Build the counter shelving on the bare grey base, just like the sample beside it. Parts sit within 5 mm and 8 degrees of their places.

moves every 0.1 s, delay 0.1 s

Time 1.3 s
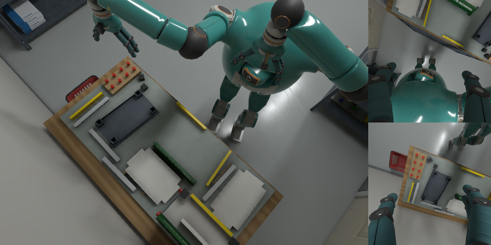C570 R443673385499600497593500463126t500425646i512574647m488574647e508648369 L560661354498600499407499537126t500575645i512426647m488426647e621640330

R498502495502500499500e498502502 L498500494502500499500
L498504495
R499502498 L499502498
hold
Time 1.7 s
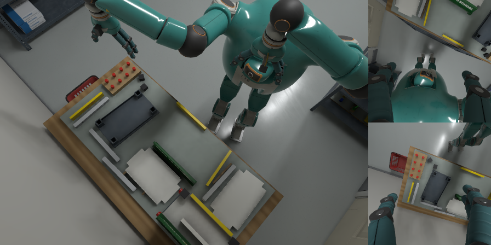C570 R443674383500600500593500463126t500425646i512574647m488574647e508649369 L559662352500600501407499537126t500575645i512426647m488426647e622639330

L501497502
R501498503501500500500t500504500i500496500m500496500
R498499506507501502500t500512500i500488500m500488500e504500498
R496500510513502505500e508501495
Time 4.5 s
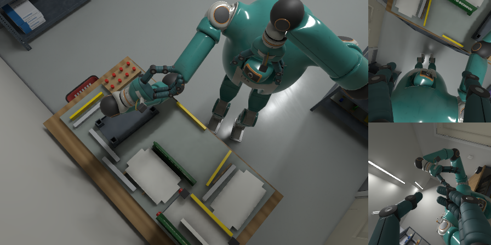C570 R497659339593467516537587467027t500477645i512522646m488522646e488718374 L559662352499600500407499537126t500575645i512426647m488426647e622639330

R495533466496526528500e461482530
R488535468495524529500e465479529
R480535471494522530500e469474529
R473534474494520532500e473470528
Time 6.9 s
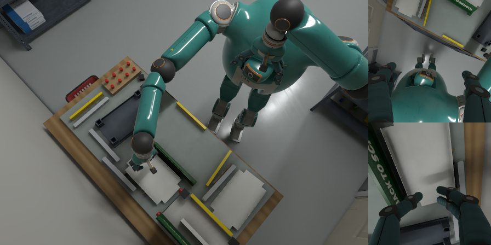C570 R465743295490599493419488443027t500477645i512522646m488522646e483696373 L559662352499600500407499537126t500575645i512426647m488426647e621639330

B500494503
B500489506
B499484508
B499479510
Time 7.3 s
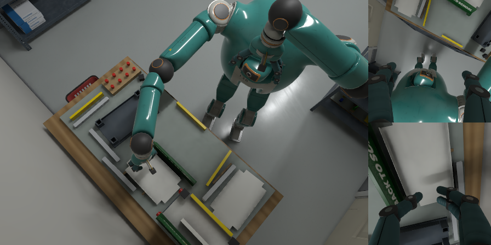C570 R463743295490599493420488442027t500477645i512522646m488522646e480696373 L557662353499600500406499535126t500575645i512426647m488426647e619639332

B499476511
B499473513
B499470515
B500467516
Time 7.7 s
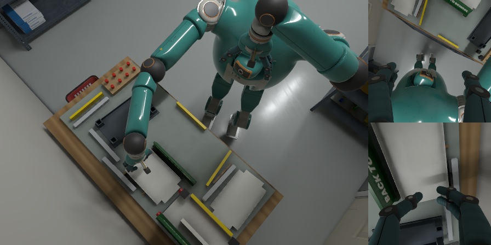C570 R457743295490599492422488439027t500477645i512522646m488522646e471696373 L549662357499600500405499531126t500575645i512426647m488426647e612639338

B500465517
B499463518
B499462518
B499462518
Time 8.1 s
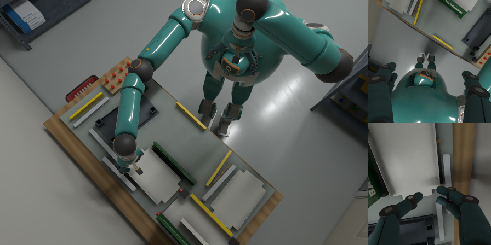C570 R449743293491599492425488434027t500477645i512522646m488522646e459696372 L537662360499600500404499526126t500575645i512426647m488426647e601639345

B499463518
B499464518
B499466517
B500468516
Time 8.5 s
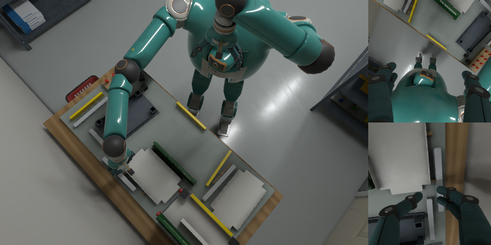C570 R442743292491599491429488431027t500477645i512522646m488522646e448696371 L526662363499600500402499521126t500575645i512426647m488426647e591639351

B500470515
B499473513
B499477511
B499481509
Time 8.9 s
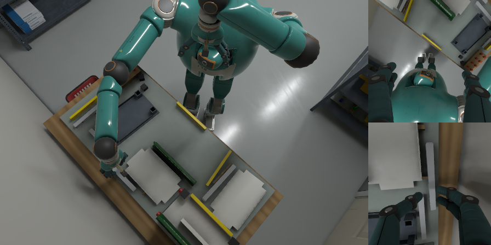C570 R436743290492599491432488428027t500477645i512522646m488522646e439696369 L517662365499600500401499517126t500575645i512426647m488426647e582639356

B500485507
B500489505
B500494503
hold
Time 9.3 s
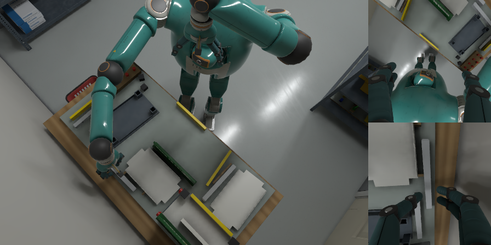C570 R433743289492599491433488427027t500477645i512522646m488522646e435696369 L513662365499600500401499516126t500575645i512426647m488426647e579639357

hold
hold
hold
hold
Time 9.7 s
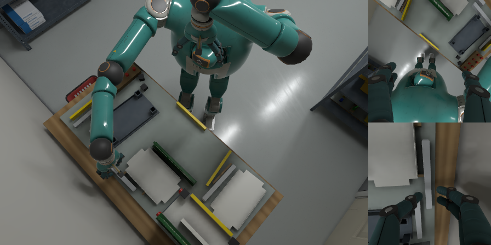C570 R434743289492599491433488427027t500477645i512522646m488522646e435696369 L514662366499600500401499516126t500575645i512426647m488426647e579639357

R500507500
R500515501
R500523501
R499525501499501499500
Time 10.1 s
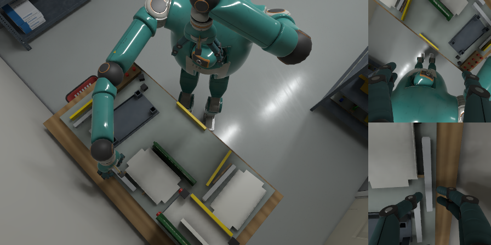C570 R433748290492599491433488427027t500477645i512522646m488522646e434699369 L514662366499600500401499516126t500575645i512426647m488426647e579639357

R499524500
R499520500
R500516500
R500511499
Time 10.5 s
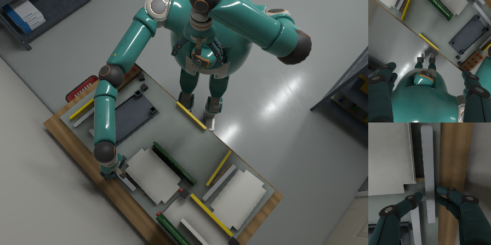C570 R433757290493599490432488427027t500477645i512522646m488522646e434704370 L514662366499600500401499516126t500575645i512426647m488426647e579639357

R500506500
R500502500
hold
hold
Rt500507500i500492500m500492500
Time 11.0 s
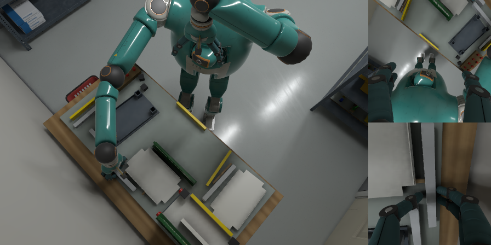C570 R433758290493599490432488427027t500478645i512522646m488522646e434704370 L514662366499600500401499516126t500575645i512426647m488426647e579639357

Rt500502500i500498500m500498500
Rt500511496i500492497m500492497
Rt500518492i500486495m500486495
Rt500523489i500482493m500482493
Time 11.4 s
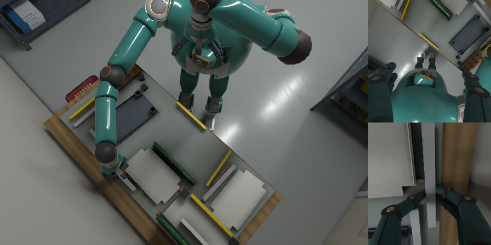C570 R433759289493599490432488427015t500485644i512517645m488516645e434704370 L514662366499600500401499516126t500575645i512426647m488426647e579639357

hold
Rt500521490i500483493m500483493
Ri500482493
hold
R500497500
R500491500
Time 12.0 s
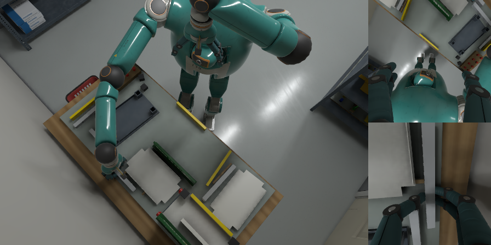C570 R433759289493599490432488427012t500486643i512515645m488515645e434704370 L514662366499600500401499516126t500575645i512426647m488426647e579639357

R500483500
R501472503500505496500
R502465508499512491500
R503469513499520485500
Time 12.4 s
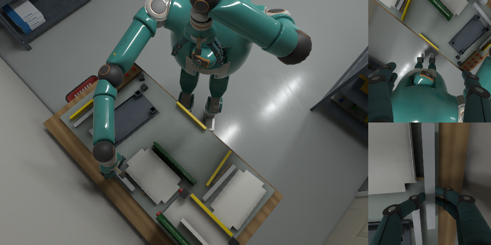C570 R434750290496599490428491431012t500486643i512515646m488515645e431699371 L514662365499600500401499516126t500575645i512426647m488426647e579639357

R504480516501525481500
R505488517503528479500
R506491518505529479500
R507492518507529480500e485513515
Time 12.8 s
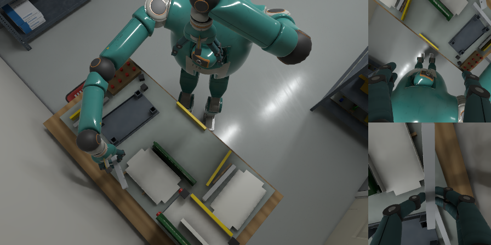C570 R436741297520597489408515463012t500486643i512515646m488515645e423701378 L514662366499600500401499516126t500575645i512426647m488426647e579639357

R507492518509529480500
R507492518511529480500
R506493518513527481500
R506491517514527481500
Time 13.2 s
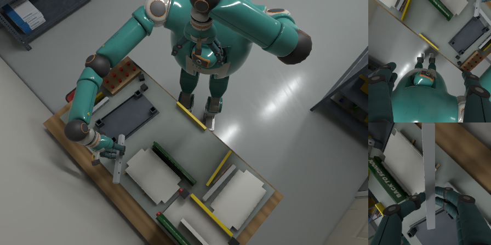C570 R440738305544589488411544507012t500486643i512515646m488515645e417707385 L514662366499600500401499516126t500575645i512426647m488426647e579639357

R506490517515526481500
R506489517517526481500
R506488516518525481500
R505487516520524482500
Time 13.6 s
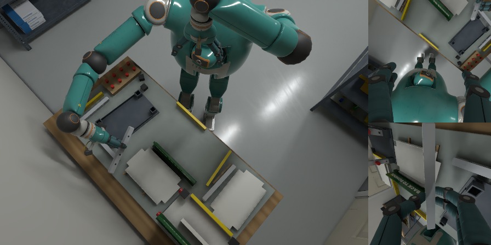C570 R443733312563577487438560550012t500486643i512515646m488515645e412711392 L514662366499600500401499516126t500575645i512426647m488426647e579639357

R505487515521523482500
R505487514522522482500
R504486514523521482500
R503485513524520482500
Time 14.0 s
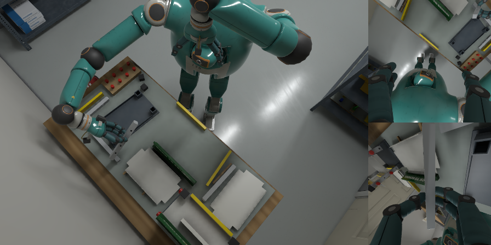C570 R445727319577562485476550583012t500486643i512515646m488515645e408714399 L514662366499600500401499516126t500575645i512426647m488426647e579639357

R503485512524520482500
R503485511525519482500e494508516
R502485510526517482500e494507515
R501485509526516482500e493504515
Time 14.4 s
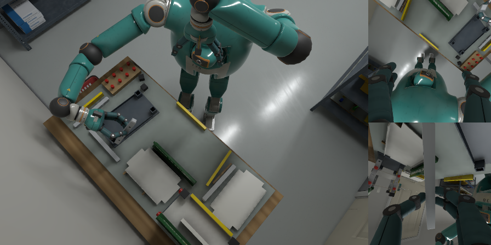C570 R447719324587545481513517598012t500486643i512515646m488515645e405717406 L514662366499600500401499516126t500575645i512426647m488426647e579639357

R500486509527515482500
R499484508527515481500
R499486507528514482500
R499487505528513482500
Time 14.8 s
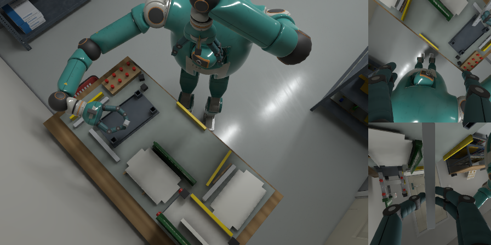C570 R447713327593528475533472590012t500486643i512515646m488515645e402718414 L514662366499600500401499516126t500575645i512426647m488426647e579639357

R498487504528512481500
R497488504528511481500
R496488503528511481500
R496490502529510481500
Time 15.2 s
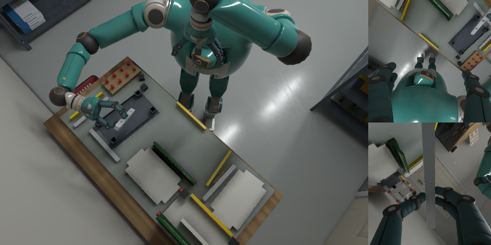C570 R446707329594514468532429563012t500486643i512515646m488515645e399716421 L514662366499600500401499516126t500575645i512426647m488426647e579639357

R495491501529509480500
R494493500528509480500
R494494499528509480500
R494495499528508480500e497496514
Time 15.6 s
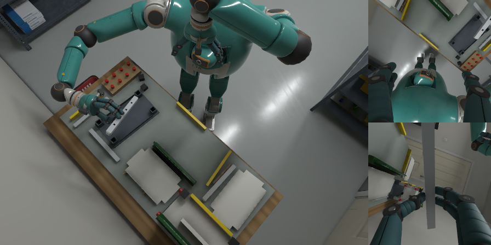C570 R443703329591502458512403523012t500486643i512515646m488515645e397714428 L514662366499600500401499516126t500575645i512426647m488426647e579639357

R493497498528508479500
R492499497528507479500
R491502497528507479500
R490503496527507478500
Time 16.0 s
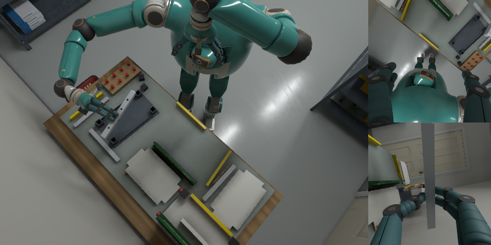C570 R440702328585494447481404481012t500486643i512515646m488515645e396711434 L514662366499600500401499516126t500575645i512426647m488426647e579639357

R490506496527507478500
R490508496527507478500
R489510496527508477500
R489515496526508477500
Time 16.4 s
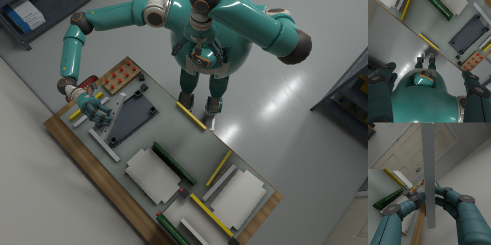C570 R435704326576490435449430450012t500486643i512515646m488515645e395707439 L514662366499600500401499516126t500575645i512426647m488426647e579639358

R488519497526508477500
R488524497526508477500
R488529498525509478500
R491535499521508482500i500481492m500484494
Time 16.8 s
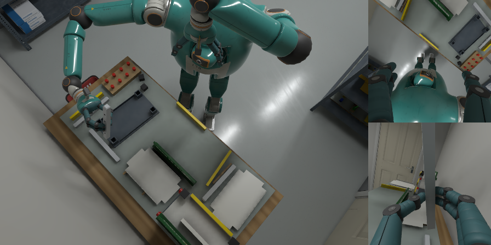C570 R430714324564494424425475439012t500486643i512515646m488515645e394704443 L514662366499600500401499516126t500575645i512426647m488426647e579639358

R494538500516507487500
R497532501509504493500
R499523501
R500512500
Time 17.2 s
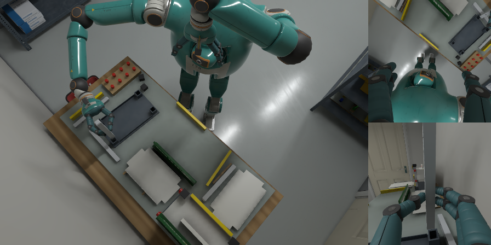C570 R427729324557499418418501443012t500486643i512515646m488515645e395709444 L514662366499600500401499516126t500575645i512426647m488426647e579639358

hold
hold
R500499500
hold
hold
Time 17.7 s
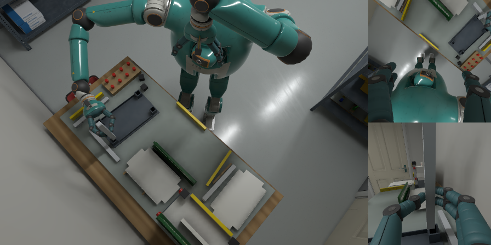C570 R427730324557499418418500443012t500486643i512515646m488515645e395709444 L514662366499600500401499516126t500575645i512426647m488426647e579639358

hold
R500501500
R499503499499498501500
R498505498498497501500
R498505498498498501500
R499505499498499501500
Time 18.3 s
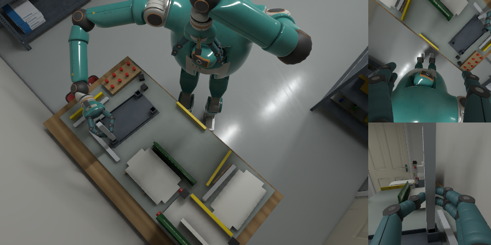C570 R427732323559498419419498441012t500486643i512515646m488515645e395711442 L514662366499600500401499516126t500575645i512426647m488426647e579639358

R500505500
R500505500
R500505500
R500505500e501507500
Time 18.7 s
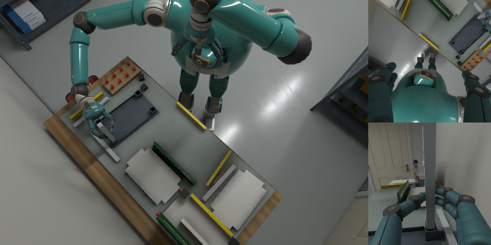C570 R426734323560498420420497440012t500486643i512515646m488515645e396713441 L514662366499600500401499516126t500575645i512426647m488426647e579639358

R500505500
R500506500
R500505500
R500506500
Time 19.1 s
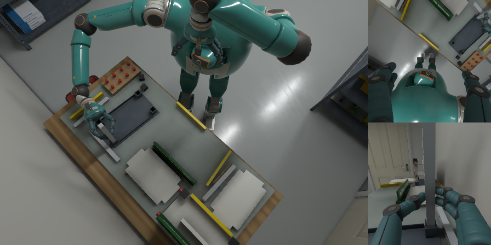C570 R426736323560498420420497440012t500486643i512515646m488515645e396715441 L514662366499600500401499516126t500575645i512426647m488426647e579639357

R500505500
R500505500
R500506500t500518492i500483492m500485494
R500506500t500513495i500487494m500489496
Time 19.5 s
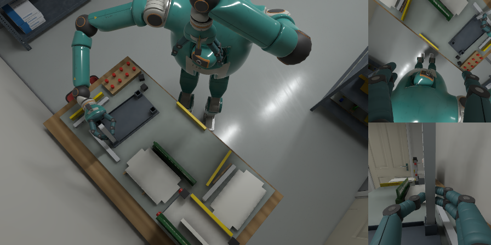C570 R426739323560498420420497440012t500486643i512515646m488515645e396717441 L514662366499600500401499516126t500575645i512426647m488426647e579639357

R500505500
R500503500m500490496
Ri500487495
hold
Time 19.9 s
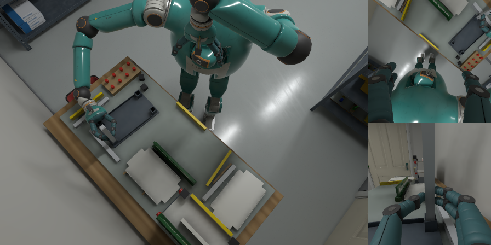C570 R426741323560498420420497440013t500485644i512515645m488514645e397718441 L514662366499600500401499516126t500575645i512426647m488426647e579639357

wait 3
Rt500507497i500494497m500495498
Rt500499500i500499500m500499500
Rt500498500i500501500m500501500
Rt500498500i500503500m500503500
